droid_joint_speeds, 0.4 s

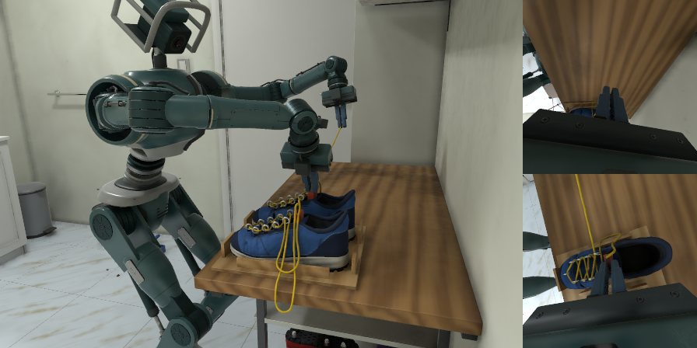R joints 97 37 -102 83 -61 65 -52, 529 -105 140, -1 47 -88, 100 1 0, 7. L joints 80 65 -60 91 99 -92 -65, 503 338 227, 20 -34 -92, 98 1 21, 4. Torso joints 312. Base. Camera 802 -1015 435, -39 88 -27, 92 40 -3

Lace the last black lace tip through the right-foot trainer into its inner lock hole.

[0.00, 0.00, 0.00, 0.00, 0.00, 0.00, 0.00, 0.92, -0.01, -0.02, 0.00, 0.02, 0.01, 0.02, 0.03, 1.00, 0.001, 0.000, 0.000, 0.000]
